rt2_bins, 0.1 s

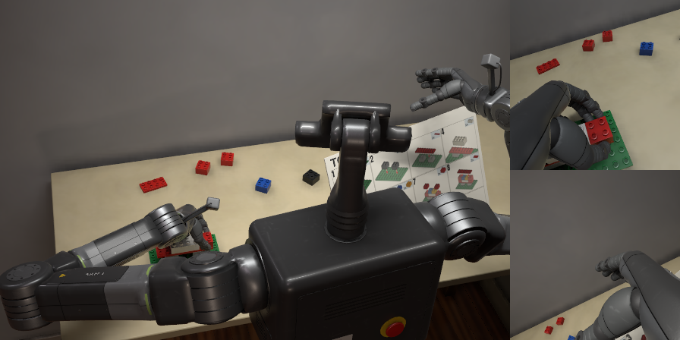R 370 -335 383, 51 74 -43, 82 -57 -1, 96, tips 15 -12 123, 21 106 124, 4 106 125, -13 107 122, -28 104 102. L 402 131 49, -4 -43 -90, -100 7 1, 31, tips 15 -23 124, 24 -69 125, 6 -69 125, -10 -43 55, -22 -41 51. Base. Camera -701 433 1297, 69 -26 -67, -33 -94 3

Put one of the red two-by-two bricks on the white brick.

0 128 128 128 128 128 128 0 128 128 128 128 128 128 128 128 128 128 128 128 128 128 128 129 123 135 127 129 124 125 128 133 128 128 124 128 128 123 128 128 130 129 128 128 128 128 128 128
